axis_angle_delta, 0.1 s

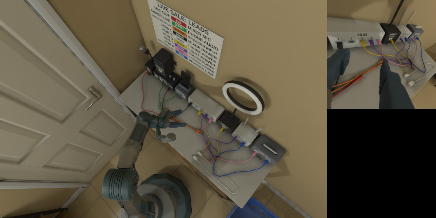R 553 3 973, 43 -69 -58, -79 -60 12, 70. Base. Camera 273 -177 2046, 27 28 -92, 45 -88 -14

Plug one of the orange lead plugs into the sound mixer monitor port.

position: -0.1 3.5 -0.6; rotation: -0.66 -0.32 -0.68 10.2
base: 0.0 0.0 0.0
